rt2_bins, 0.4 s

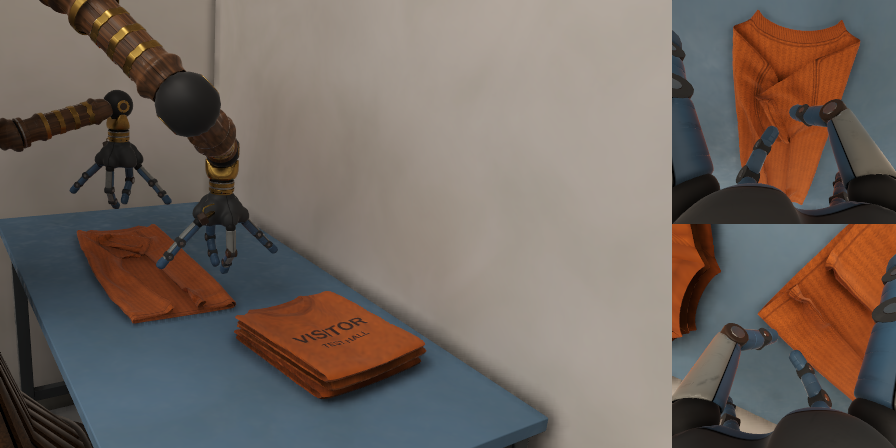R 490 -228 901, 0 0 -100, 0 100 0, 31, tips 0 -25 179, 146 0 157, 0 25 179, -147 0 157. L 387 266 935, 0 0 -100, 66 75 0, 30, tips 0 25 179, 146 0 157, 0 -25 179, -146 0 157. Base. Camera -124 -1631 1489, 53 79 -30, 84 -54 7

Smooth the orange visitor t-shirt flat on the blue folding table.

0 125 127 115 128 127 127 215 128 128 128 128 128 128 128 128 128 128 128 128 132 117 115 128 129 177 191 128 134 128 128 128 128 128 122 128 128 128 128 128 128 128
